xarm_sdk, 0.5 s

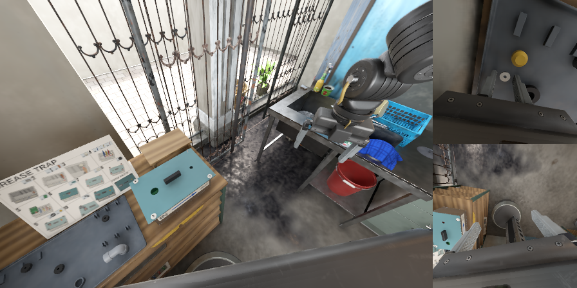R 358 -350 431, 0 0 -100, -58 -81 0, 110. L 138 777 16, 0 0 -100, 59 -81 0, 35. Base. Camera 128 -11 768, 66 -10 -74, -15 -99 0
right.set_servo_cartesian([358.1, -349.9, 431.0, 179.9, 0.2, -35.6])
right.set_gripper_position(850)
left.set_servo_cartesian([138.3, 777.3, 16.0, 179.8, -0.1, 35.8])
left.set_gripper_position(270)
base.move(0.0, 0.0, 0.0)

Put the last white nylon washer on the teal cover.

right.set_servo_cartesian([357.8, -350.3, 431.0, 179.9, 0.2, -35.7])
left.set_servo_cartesian([138.1, 777.0, 16.0, 179.9, -0.2, 35.8])
left.set_gripper_position(194)
